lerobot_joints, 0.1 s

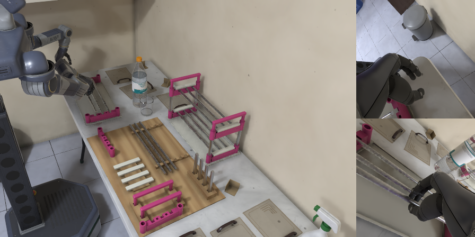R joints -52 57 -61 40 10 -83 96, 365 283 818, 0 1 -100, 100 -6 0, 9, tips 15 33 124, 24 57 126, 7 58 125, -10 43 56, -22 41 51. L joints 84 60 -72 59 48 -99 146, 343 622 842, 41 -2 -91, 91 -7 41, 27, tips 15 -26 124, 24 -68 126, 6 -68 126, -10 -40 66, -21 -39 59. Torso joints 609. Base. Camera -15 -1332 1868, 43 67 -61, 86 -50 6
{"right_j1.pos": -51.8, "right_j2.pos": 57.0, "right_j3.pos": -60.8, "right_j4.pos": 40.5, "right_j5.pos": 10.2, "right_j6.pos": -83.0, "right_j7.pos": 95.7, "right_grip.pos": 9, "right_thumb_x.pos": 14.7, "right_thumb_y.pos": 33.4, "right_thumb_z.pos": 123.8, "right_index_x.pos": 23.8, "right_index_y.pos": 57.1, "right_index_z.pos": 125.5, "right_middle_x.pos": 6.7, "right_middle_y.pos": 57.7, "right_middle_z.pos": 125.5, "right_ring_x.pos": -9.7, "right_ring_y.pos": 43.2, "right_ring_z.pos": 55.8, "right_little_x.pos": -21.7, "right_little_y.pos": 41.4, "right_little_z.pos": 51.0, "left_j1.pos": 84.1, "left_j2.pos": 60.4, "left_j3.pos": -72.1, "left_j4.pos": 59.1, "left_j5.pos": 48.2, "left_j6.pos": -98.6, "left_j7.pos": 146.5, "left_grip.pos": 28, "left_thumb_x.pos": 15.0, "left_thumb_y.pos": -26.0, "left_thumb_z.pos": 124.1, "left_index_x.pos": 24.2, "left_index_y.pos": -68.1, "left_index_z.pos": 125.7, "left_middle_x.pos": 6.3, "left_middle_y.pos": -67.9, "left_middle_z.pos": 125.5, "left_ring_x.pos": -9.6, "left_ring_y.pos": -40.0, "left_ring_z.pos": 65.7, "left_little_x.pos": -21.1, "left_little_y.pos": -39.4, "left_little_z.pos": 59.4, "t1.pos": 608.8, "forward.pos": 0.0, "left.pos": 0.0, "turn_left.pos": 0.0}

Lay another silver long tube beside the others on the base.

{"right_j1.pos": -52.2, "right_j2.pos": 57.2, "right_j3.pos": -60.8, "right_j4.pos": 40.0, "right_j5.pos": 10.3, "right_j6.pos": -82.9, "right_j7.pos": 95.7, "right_grip.pos": 0, "right_thumb_x.pos": 15.9, "right_thumb_y.pos": 41.2, "right_thumb_z.pos": 121.6, "right_index_x.pos": 23.0, "right_index_y.pos": 53.0, "right_index_z.pos": 123.3, "right_middle_x.pos": 6.5, "right_middle_y.pos": 54.3, "right_middle_z.pos": 124.1, "right_ring_x.pos": -9.8, "right_ring_y.pos": 43.5, "right_ring_z.pos": 55.6, "right_little_x.pos": -20.9, "right_little_y.pos": 40.5, "right_little_z.pos": 51.8, "left_j1.pos": 84.0, "left_j2.pos": 60.4, "left_j3.pos": -72.1, "left_j4.pos": 58.7, "left_j5.pos": 48.2, "left_j6.pos": -98.4, "left_j7.pos": 146.2, "left_grip.pos": 29, "left_thumb_x.pos": 14.9, "left_thumb_y.pos": -25.8, "left_thumb_z.pos": 124.1, "left_index_x.pos": 24.1, "left_index_y.pos": -68.5, "left_index_z.pos": 125.6, "left_middle_x.pos": 6.3, "left_middle_y.pos": -67.3, "left_middle_z.pos": 125.5, "left_ring_x.pos": -9.6, "left_ring_y.pos": -39.9, "left_ring_z.pos": 65.6, "left_little_x.pos": -20.9, "left_little_y.pos": -39.4, "left_little_z.pos": 59.5, "t1.pos": 608.8, "forward.pos": 0.0, "left.pos": 0.0, "turn_left.pos": 0.0}
